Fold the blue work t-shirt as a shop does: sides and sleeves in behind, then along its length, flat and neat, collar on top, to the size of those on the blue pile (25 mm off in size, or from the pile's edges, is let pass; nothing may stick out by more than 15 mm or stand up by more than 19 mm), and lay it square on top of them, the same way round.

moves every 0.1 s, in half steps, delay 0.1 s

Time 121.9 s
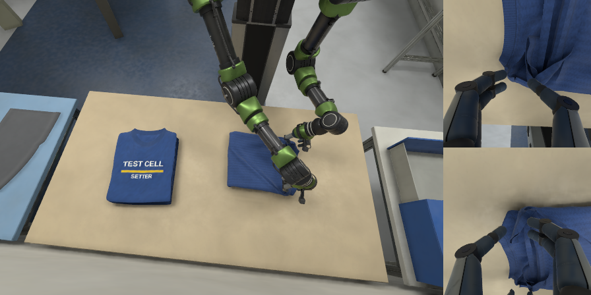C567 R580721299500600500401500512034t500474645i512525647m488525646e517652374 L589721354501600507401500513034t500526645i512475646m488475647e590675432

L499498502
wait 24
R497494503t500501500i500499500m500499500 L497494501t500499500i500501500m500501500
R495488502t500505500i500495500m500496500 L495490502t500495500i500505500m500505500
R492480503 L490480502
R488472503t500502500i500498500m500498500 L488472503t500498500i500502500m500502500
R481466504t500508497i500494498m500493498 L481466504t500492497i500506498m500506498
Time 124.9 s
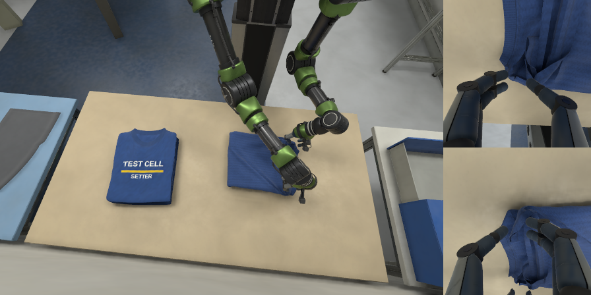C567 R579720300500600500401500512026t500478645i512521647m488522646e517653375 L588720354501600507401500513026t500522645i512479646m488479647e590675432

R473466506t500503499i500498499m500498499 L473466506t500497499i500502499m500503499
R464474508t500508498i500494499m500495499 L460476506t500493498i500506499m500506499
R453486512t500497501i500502501m500503501 L449486506498500499500t500503502i500498501m500498501
R442496518m500502501 L438496507i500498501
R434498521t500495502 L429500508
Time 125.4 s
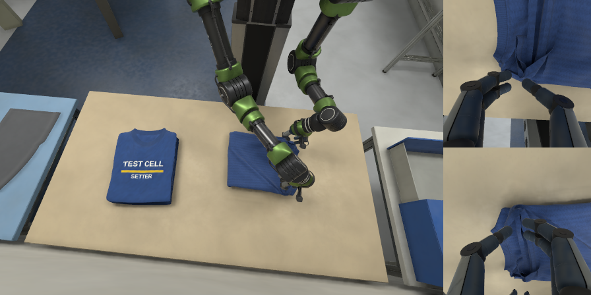C567 R573715301500600500401500512019t500482644i512518646m488519646e512658379 L582715354501600506401500513018t500518645i512482646m488483646e593675433

R428502525500502500500 L422502509
R427504527 L419504510t500501500
R428506525 L421504511497500501500
R429508521 L423508510
R434518517 L428516510
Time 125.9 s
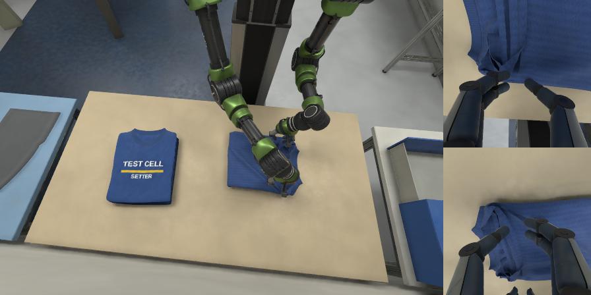C567 R559716305500600500401500513024t500479646i512520646m488520646e504664386 L567716356502600506401501513023t500521646i512480646m488480646e597674434

R438530512 L435528508
R452542509 L447540507
R467548505 L463548505
R492546503 L489548504
R513538499 L513540501
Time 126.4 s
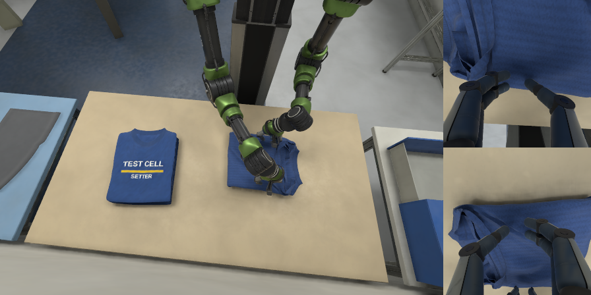C567 R549723307500600500401500513024t500479646i512520646m488520646e500667390 L556722357502600505401501513023t500521646i512480646m488480646e600675433

R524526500 L524530500
R525516498 L524518500
R520508500 L520510500
R517504501 L518504499
R520502500 L521502498
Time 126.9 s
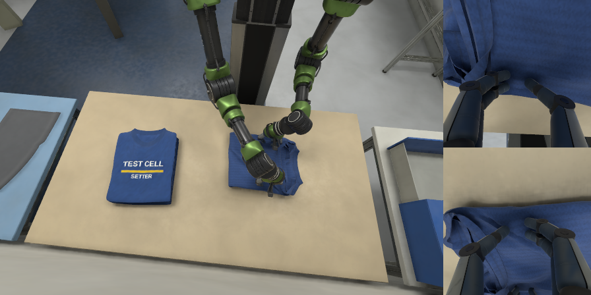C567 R553727307500600500401500513024t500479646i512520646m488520646e502666388 L560727357501600505401500513024t500521646i512480646m488480646e599674435

R527500499 L527500499
R537500497 L536500498
R544500495 L543500497
R547500497m500500501 L545500496
R547500497 L547500497
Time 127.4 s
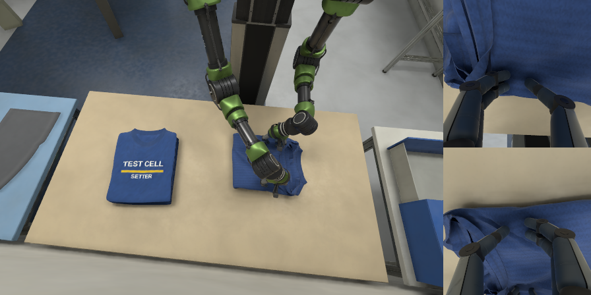C567 R560728306500600500401500513024t500479646i512520646m488520646e505663385 L566728356501600505401500513024t500521646i512480646m488480646e597674436

R547500497 L547500497
R547500497i500499501 L547500497
R545498496 L545500496
R545500496 L546500494
R545498496i500499500 L545500496
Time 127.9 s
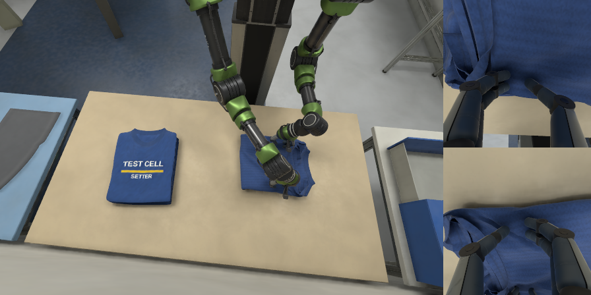C567 R569728305500600500401500513024t500479646i512520647m488521647e511660381 L575728355501600505401500513024t500521646i512480646m488480646e594674436

R545500496m500499499 L545500496
R545498496 L545500496
R547498497i500500499 L545500496
R547496497 L547498497
R547496497 L547496497
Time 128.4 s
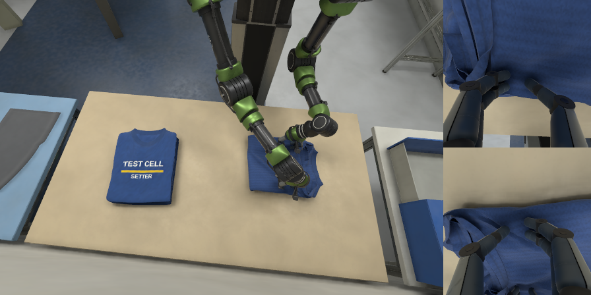C567 R578728303500600500401500513024t500479646i512520647m488520646e517654377 L585728353501600505401500513024t500521646i512480646m488480646e591675434

R543490497 L543490497
R537484497 L536484498
R522480499 L523480497
R511476500 L512476499
R501474503 L502476501
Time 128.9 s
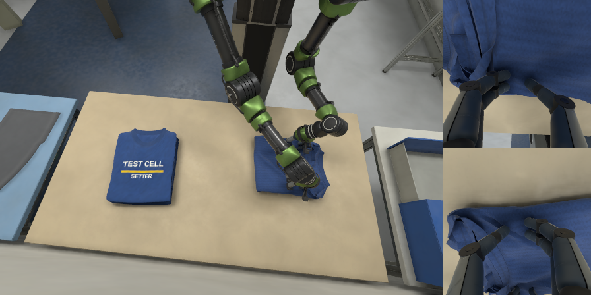C567 R586726302500600500401500513024t500479646i512520646m488520646e521650374 L592726352501600505401500513024t500521646i512480646m488480646e590675431

R497474503 L497476503
R495480502 L497480503
R495486502 L497484503
hold
hold
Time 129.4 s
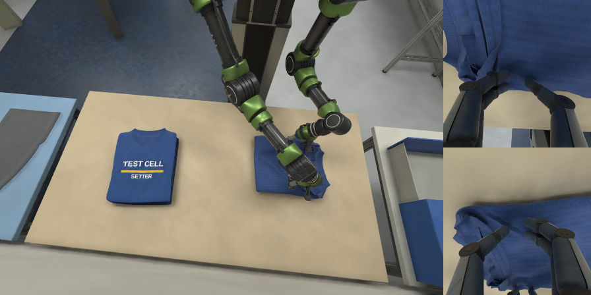C567 R586722302500600500401500513024t500479646i512520646m488520646e520651375 L592722352501600505401501513024t500521646i512480646m488480646e590675431

hold
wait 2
R499498508499500497500t500498500i500503500m500503500 L494498499499500497500t500502500i500497500m500497500
R496498514497500492500t500496500i500504500m500505500 L491498496497500492500t500504500i500495500m500495500
R495498522497500483500t500495500i500505500 L485500494494500484500t500505500m500495500
R491498529495498476500 L480500491490500478500t500503500
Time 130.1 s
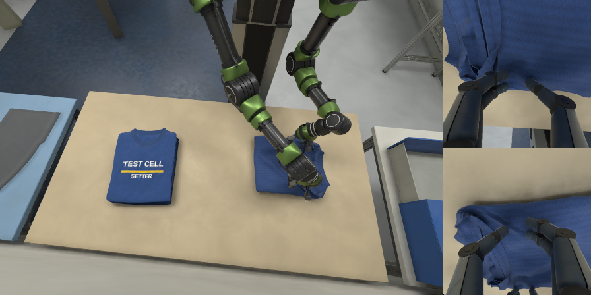C567 R586722303502600499401502513029t500476646i512523646m488523646e518654378 L592722352503600504401503513029t500524646i512477646m488477646e590675432

R493500532497498472500 L479502488487500475500
R491504529497498472500 L481506489489500475500
R495516522498500479500 L488518492493500482500
R495528515 L492528494
R498530510 L495530496
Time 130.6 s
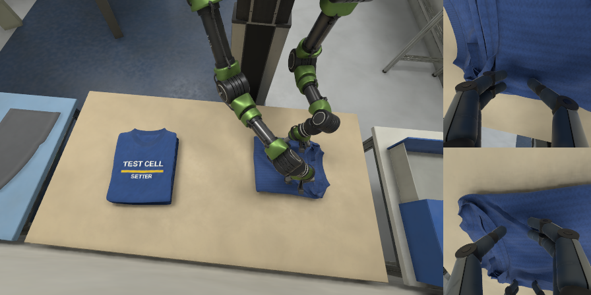C567 R585723308518598497402518512034t500474646i512525646m488525646e512661385 L589723350518598498402518512033t500526646i512476646m488475646e593675434

R499526506t500498500i500502500m500503500 L498526499498500499500t500503500i500497500m500498500
R500516504499500502500 L500516500499500502500
R503510503499500506500t500496500i500504500m500504500 L501508503498500504500t500504500i500496500m500496500
R501502503500500509500i500504500m500503500 L502502501499500506500t500504500i500497500
R499500502500500509500t500496500i500506500m500504500 L499500502499500506500t500505500i500496500m500496500
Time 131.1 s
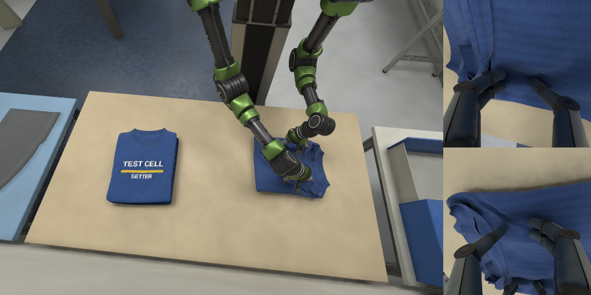C567 R585727309518598497402518512040t500471646i512527646m488528646e512661384 L589728349518598498402518512039t500529646i512472646m488472646e593674434

R495500502501500507500t500497500i500506500m500504500 L497500501501500507500t500506500i500496500m500496500
R493500501501500507500t500497499i500507500m500504500 L493500501501500507500t500506500i500496500m500496500
R489500504501500507500t500496500i500507500m500504500 L490500502501500507500t500507499i500496500m500496500
R485500504t500496500i500507500m500504500 L485500504501500507500t500507499i500496500m500495500
R482500505500500504500t500496500i500508500m500505500 L482500505t500507499i500496500
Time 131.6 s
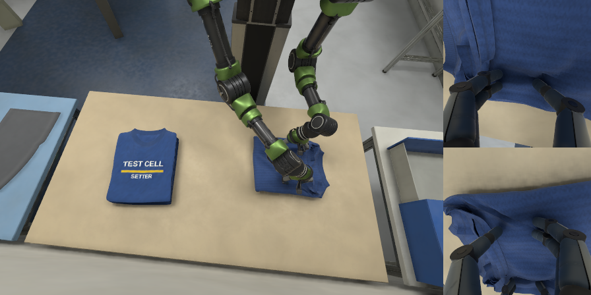C567 R584728309512599498402512512051t500466645i512535646m488532646e513660384 L588728349513599498402513512053t500537645i512467646m488467646e592675434

R479500504500500504500t500496500i500508500m500505500 L478500506499500506500t500507500i500495500m500495500
R476498505500500504500t500496500i500507500m500505500 L476500505500500504500t500506500m500496500
R472498505500500504500t500495500i500507500m500505500 L472500505500500504500t500507500i500494500m500494500
R470498504500500504500t500496500i500506500m500505500 L470500504500500504500t500505500i500496500
R467500505500500504500t500495500i500506500m500505500 L469500506500500504500t500506500i500495500m500495500
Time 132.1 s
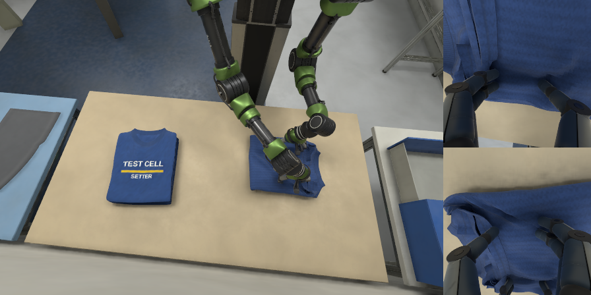C567 R580728310509600498401509512065t500459645i512544646m488539646e511662385 L584728350510600499401510513068t500546645i512460646m488460646e593674434

R469500506500500504500t500496500i500505500m500504500 L469500506500500504500t500504501
R469500506500500504500t500495500i500506500m500505500 L469500506500500504500t500505501i500495500m500495500
R469500506500500504500 L467498505500500504500
R467500505500500504500t500496500i500505500m500505500 L467500505500500504500t500504500i500495500m500495500
R467500505t500497500 L467500505500500504500
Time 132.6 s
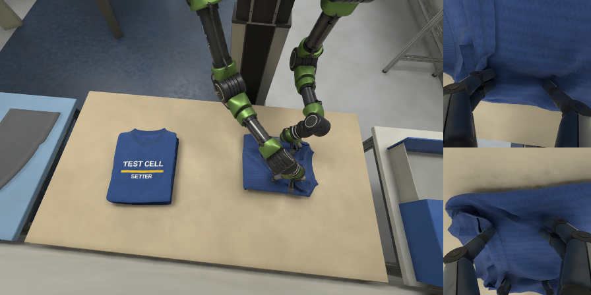C567 R574728310506600499401506512077t500453645i512550646m488545646e509664387 L578728350507600499401507512080t500551646i512455646m488455646e594674435

R467500505501500503500t500496500i500505500m500505500 L469500506t500505500i500495500m500495500
R469500506501500503500t500496500m500504500 L469500506500500504500t500504500
R469500506500500504500t500496500i500505500m500505500 L469500506t500505500i500495500m500495500
R469500506t500496500i500504500m500504500 L469500506
R467500505t500496500i500505500m500505500 L467500505500500504500t500506499i500495500m500493500
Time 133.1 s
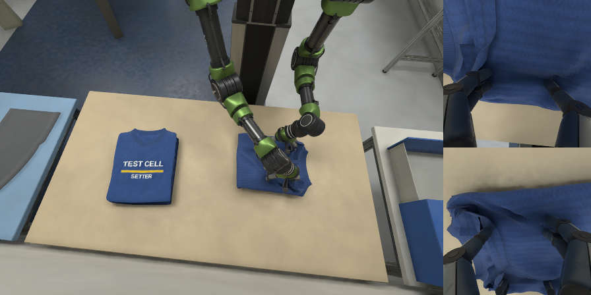C567 R568728311504600499401504512088t500448646i512555646m488551646e506665389 L572728351504600500401504513090t500556646i512448647m488449647e596674435

R467498505501500503500t500496500m500504500 L467500505
R467500505501500503500t500495500i500505500m500505500 L467500505t500506499i500495500m500494500
R469500506t500496500i500505500m500504500 L467500505m500497500
R469500506501500503500t500496500i500505500m500505500 L469500506499500502500t500506500i500495500m500496500
R469500506t500496500i500505499m500504500 L469500506i500495500
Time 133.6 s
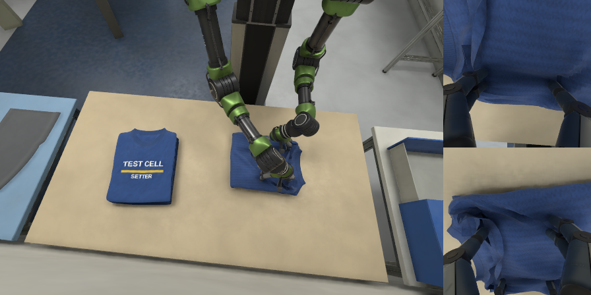C567 R562728312502600499401502513100t500442646i512561647m488557647e503667391 L565729352503600500401503512102t500562645i512443647m488442647e598674435

R470500504501500503500t500495500i500506499m500505500 L472500505500500504500t500506500i500492500m500496500
R472500505499500502500m500504500 L473500506
R476500505t500496500i500505500m500505500 L476500505t500507499i500490499m500495500
R478500506499500502500t500497500i500504500m500504500 L479500504i500490498
R483498503t500495500i500505500m500505500 L483500503499500502500t500509498i500487497m500495499
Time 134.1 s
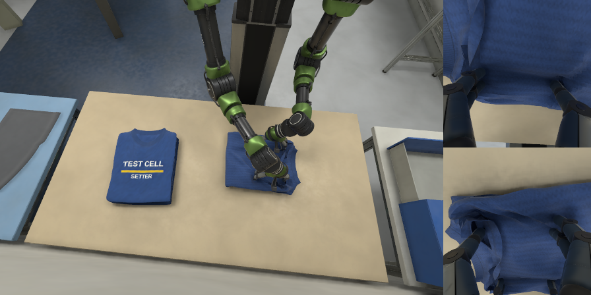C567 R556729313501600500401501512113t500435646i512568646m488563647e501668393 L560729353501600500401501513111t500566646i512439648m488436647e599674434

R488498503m500504500 L488500503i500487497m500497500
R492498503t500495500i500504500m500506500 Lt500511498i500484497m500495500
Rt500497500m500506500 Lt500511497i500483496
R499500502i500501500m500504500 Li500483495
Ri500497501m500500499 L499500502t500511496i500483494
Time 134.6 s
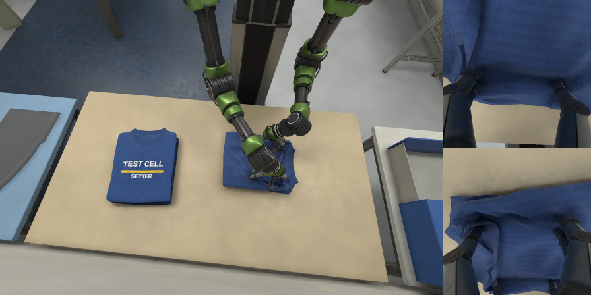C567 R555729313500600500401500513126t500429646i512573646m488572647e500668394 L558729353500600500401500513119t500569647i512435649m488430647e599674434

Rt500501500i500498501m500499500 Li500482493
Rt500506502i500495502m500496502 Lt500508497i500486495
Rt500511503i500492503m500493503 Lt500499500i500496498m500504501
Ri500492502 Lt500494501i500501500m500507502
Rm500495501 Lt500492501i500503500m500509502
R499498502500500500500t500501500i500498500m500498500 Lt500496500i500500499m500506501
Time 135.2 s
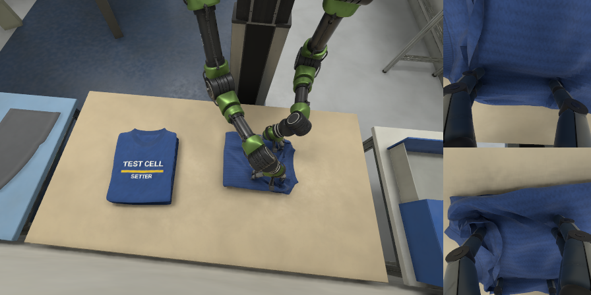C567 R555729313500600500401500513109t500439648i512565649m488565649e500668393 L558729353500600500401500513107t500562648i512439649m488436648e599674434

Rt500498499m500500499 Lt500501499i500498499m500502500
Ri500501499m500501499 Lt500502499
Rt500497499 Li500498499
Rt500498499 Lt500502499i500498499m500499499
Rt500498499i500501500m500501500 Lt500503499i500498499
Rm500501499
Rt500498499 Li500498499
Ri500501499m500501499 Lt500502499
Lt500502499m500499499
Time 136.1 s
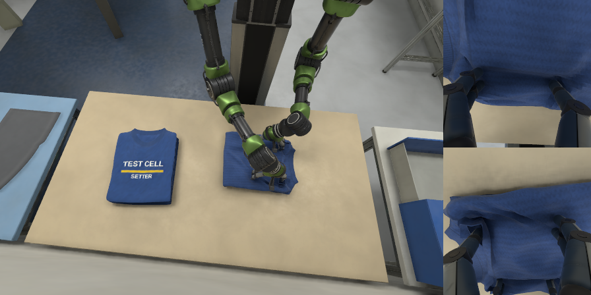C567 R555729313500600500401500513116t500434646i512567647m488567647e501668393 L558729353500600500401500513110t500564646i512436647m488437647e599674434

Lt500502499
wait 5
R499496502 L499498502
R499494502 L499494502
R499488502 L499488502
R502484501 L499482502
R502478501t500499500 L499478502t500502500i500499500m500499500
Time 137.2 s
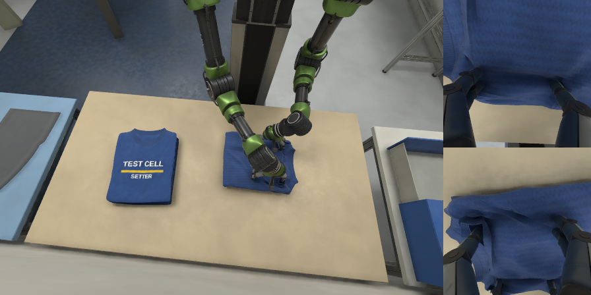C567 R555727313500600500401500513116t500434646i512568647m488567647e500668393 L558728353500600500401500513112t500565646i512436647m488436647e599674434

R504474500 L501474503
R506474501t500503501i500497501m500497501 L502472501m500498500
R509474500t500508501i500494501m500494501 L502474501t500498499i500502499m500501500
R509476500t500502500i500497500m500498500 L504476500t500493501i500505501m500507501
R512476499502500501500t500501500i500499500m500499500 L508478501t500485502i500511502m500514502
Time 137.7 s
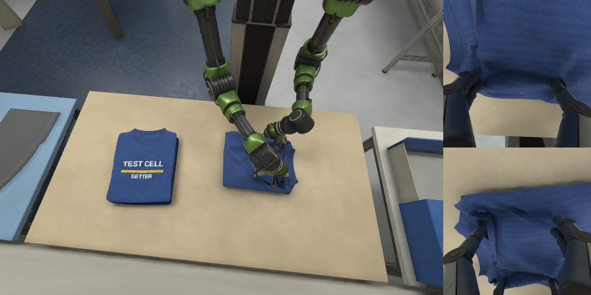C567 R556723313500600500401500513108t500438647i512564647m488563648e501668393 L559723353500600500401500513110t500564646i512437647m488437647e599674434

R513478495t500507501i500494501m500494501 L514480504t500477502i500517502m500519502
R515478491t500502499i500497499m500497499 L518482504t500500499i500502499m500501499
R518482488 L524482506t500505498m500497498
R519482487t500500499i500498499m500498499 L526482505t500508498i500496498
R520484485t500503500i500496500m500496500 L530486507
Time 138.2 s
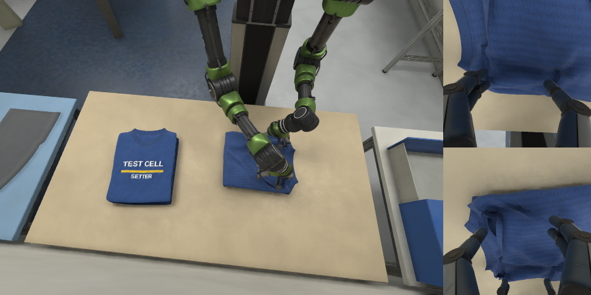C567 R559719311499600501401499513102t500440646i512560647m488559647e503666390 L563719353500600500401500513095t500556646i512443647m488445647e598674435

R520486485t500502500i500498500m500498500 L531490505t500498500i500502500m500502500
R522490486t500509501i500493501m500493501 L529492504m500503500
R522492486t500503500i500496500m500496500 L526496505t500492501i500506501m500508501
R521498487t500503500i500496500m500496500 L526498505t500496500i500504500m500504500
R521498487t500502499i500497499m500497499 L526500505t500497499i500504499m500505500
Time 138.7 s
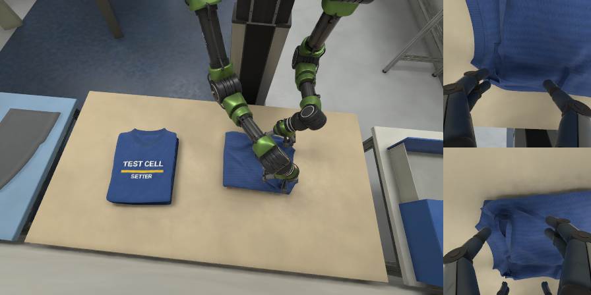C567 R564717307499600501401499513090t500446646i512553647m488553647e506663386 L568718354500600500401500513084t500551646i512448647m488450647e596674437

R522500490i500496499m500496499 L526500505t500498499i500503499
R522500490t500503500i500496500m500496500 L526500505t500497500i500504500m500504500
R522502490t500504500i500495500m500495500 L526500505t500498500i500502500m500502500
R520502489t500504500i500494500m500494500 L524500504t500493500i500506500m500505500
R518504493t500504500i500495500m500495500 L521502503t500497500i500503500m500503500
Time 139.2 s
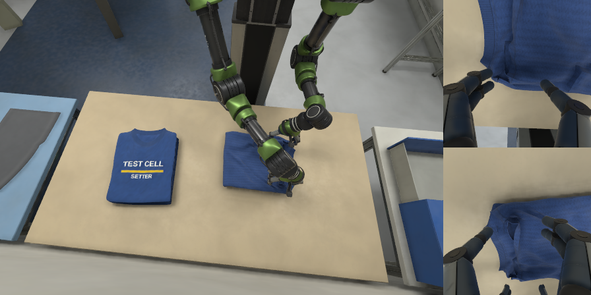C567 R568718305499600501401499513078t500451646i512547646m488546646e509661382 L574718354500600500401500513076t500547646i512453646m488454647e594674438

R516502494t500504500i500495500m500495500 L516502503t500495500i500505500m500505500
R513502495t500504500i500495500m500495500 L514502502t500496500i500505500m500504500
R508502497t500504500i500495500m500495500 L510502502500500500500t500495500i500505500m500505500
R505502498t500504500i500495500m500495500 L507502503t500495500i500505500m500505500
R503500499t500505500i500496500 Lt500498500i500502500m500502500
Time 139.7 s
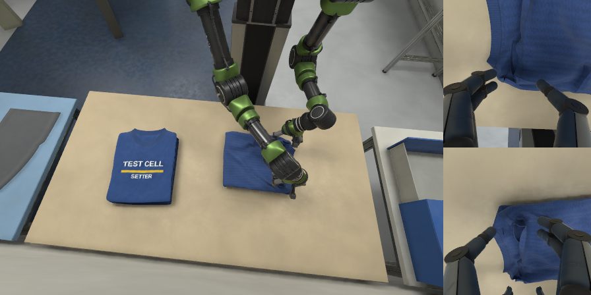C567 R571719303499600501401499512066t500457646i512540646m488539646e511659381 L577719354500600500401500513062t500540646i512460646m488461647e593674438

R502500501t500505500 Lt500491498i500507499m500507499
Rt500505499i500496500m500496500 L501498503t500497500i500502500m500502500
Rt500510498i500491499m500491499 Lt500501500
Rt500501500i500500501m500500501
Ri500502500m500502500 Lt500502500m500499500
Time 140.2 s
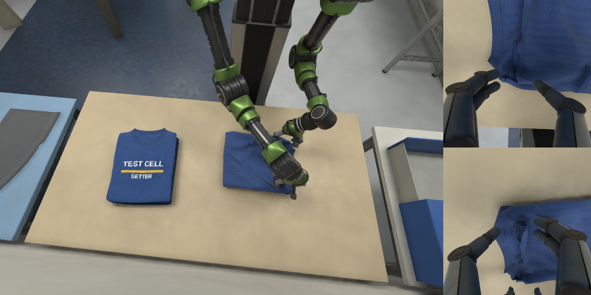C567 R571719303499600501401499512050t500466645i512533646m488533646e511659380 L577719354500600500401500513057t500537645i512463646m488464647e593674438

Rt500496501
Ri500502500m500502500 Lt500503500i500498500m500497500
R498500504 L498502499m500497500
R500504504t500497500i500503500m500503500 L500504500501500503500t500504500i500496500m500496500
R503510508498500504500m500503500 L501512498t500504500i500496500m500496500
R505514513499500506500t500496500i500504500m500504500 L502516496502500505500
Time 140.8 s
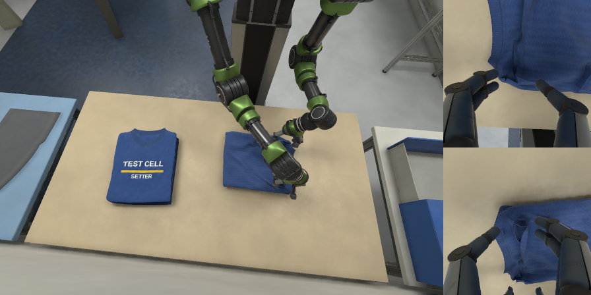C567 R571719303499600500401499513059t500461646i512538647m488538647e511659381 L577719354499600500401499513064t500541645i512460646m488460647e593674438

R507520514500500509500t500496500i500504500m500504500 L502524495501500507500i500498500
R508524517500500509500t500496500i500504500m500504500 L502528495500500509500
R505530513500500509500t500496500i500504500m500504500 L502532496500500509500m500499500
R504530511500500509500 L501532498500500509500
R501530507 L500530500
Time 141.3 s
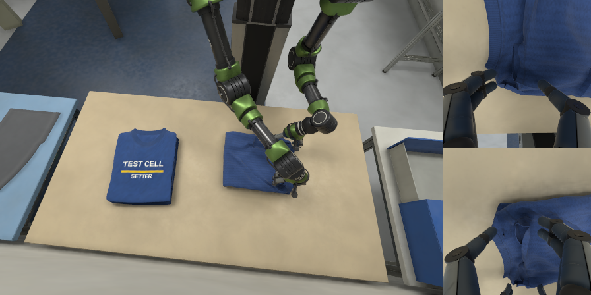C567 R573724306494600501401494513070t500456646i512543647m488543647e514658381 L578725353494600501401494513068t500543645i512458646m488458647e592674436

R500528504500500504500 L499528502
R499524502 L499524502
R499520502 L499520502
R499516502 L499516502
R499514502 L499514502
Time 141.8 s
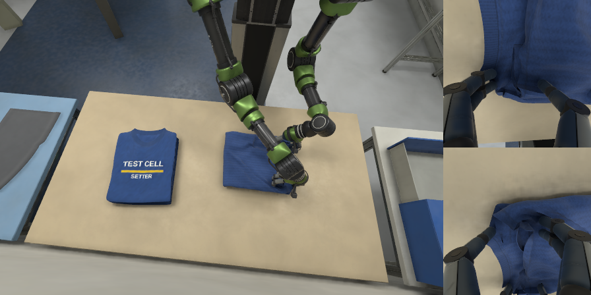C567 R573729306491600501401491513072t500455646i512544647m488544647e515657380 L578730353492600501401492513068t500543645i512458646m488458647e591674436

R499510502 L497510501
R497508501 L497508501t500499500
R495504502t500508500i500494500m500494500 L497506503t500493500i500505500m500505500
R493502501t500516498i500487499m500488499 L495506502t500486499i500510500m500510500
R492502503t500522496i500483498m500483498 L492504503t500480496i500516498m500516498
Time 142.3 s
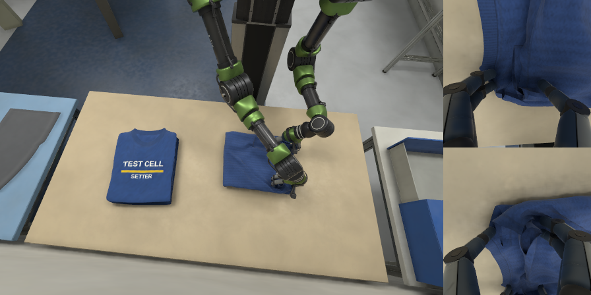C567 R573731306491600501401491513067t500458646i512542647m488542647e515657379 L578731353492600501401492513064t500541645i512459646m488459646e592674436

R492502503499500502500t500520495i500482497m500482497 L492504503501500503500t500480496i500517498m500517498
R492502503t500512498i500486499 L492504503i500514498m500513498
R491500505t500505500m500492500 L492502503t500493500i500508500
R491500505t500497502i500498501m500499501 L492500503t500501501i500501500m500501500
R491500505502500501500t500492503i500504501m500504502 L491500505t500507503i500496502m500495502
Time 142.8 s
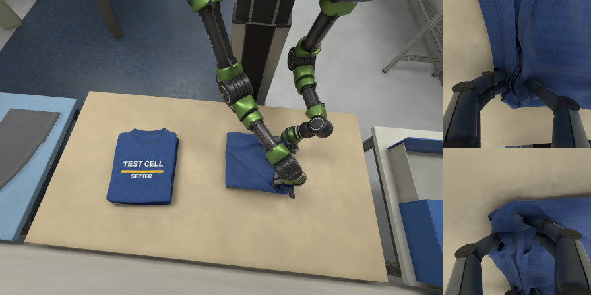C567 R571731306490599501401490513027t500480642i512524645m488524644e514657380 L576731353491600501401491513027t500521642i512476645m488477644e592674436

R492500503t500488503i500508502m500508502 L491502505501500503500t500511503i500493502m500492502
R490500502501500503500t500492502i500506502m500506502 L491502505t500508503i500496502m500495502
R490502502t500494501i500505501m500505501 L492502503t500506501i500497501m500497501
R490502502t500499501i500502501m500501501 L492504503t500502501
R490502502501500503500t500506499i500496500m500496500 L490504502501500503500t500494499i500504500m500504500
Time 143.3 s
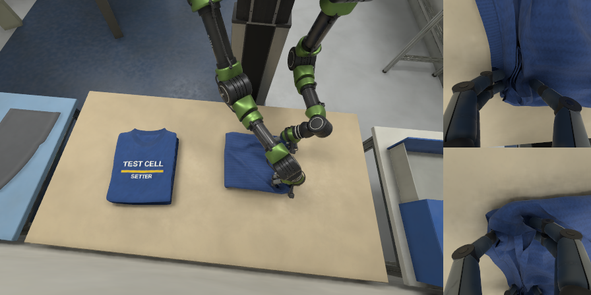C567 R570731306489599501401489512042t500469645i512529646m488529646e514658380 L575731353490600501401490512041t500530645i512472646m488471646e592674436

R488502501t500514497i500491498m500490498 L489504504t500486496i500510498m500510498
R488502503500502504500t500520493i500485496m500485496 L489504504t500480493i500515496m500515496
Rt500518494i500486496m500486496 L491504505501500503500t500482494i500514496m500514496
R492500503500500504500t500512496i500488497m500488497 L492502503t500487496i500512497m500511497
R492500503500500504500t500507499i500491499m500492499 L492500503500500504500t500491498i500509498m500509498
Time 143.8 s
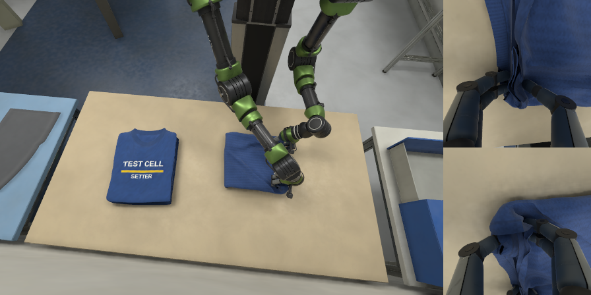C567 R568731307487599502402487513009t500489640i512516643m488515643e514658380 L574731353489599502401489512013t500513640i512483643m488483644e592674436

R492500503500500504500 L492500503t500492498i500509499
R492500503500500504500t500506499i500493499m500493499 L492502503500500504500t500492498m500508498
R492500503500500504500i500493498m500493498 L492502503t500491497i500509498m500509498
R492500503499500506500t500505499i500494499m500494499 L491502505500500504500m500510498
R492502503500500504500t500502501i500497500m500497500 Lt500491497m500509498
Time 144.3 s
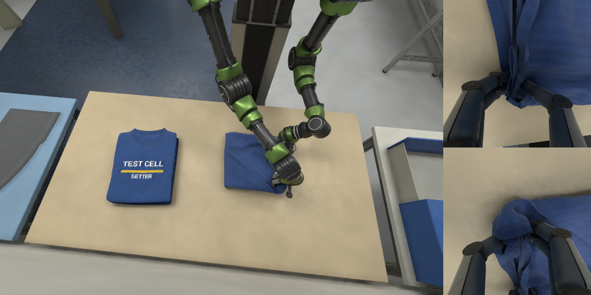C567 R567731307484599502402484513006t500490641i512513644m488512644e514658380 L573731353487599502402487512009t500512641i512486644m488485644e592674436

Rt500500501i500499500m500499500 Lt500493498i500507498m500508498
Rt500499501i500500501 Lt500494499i500506499m500506498
Rt500501500i500498500m500498500 Lt500493498i500507499m500507498
Rt500507497i500494498m500494498 Lt500489496i500510497m500510497
Rt500513494i500489496m500489496 Lt500488495i500511496m500511496
Lt500488495m500512496
Rt500512495 Li500511496
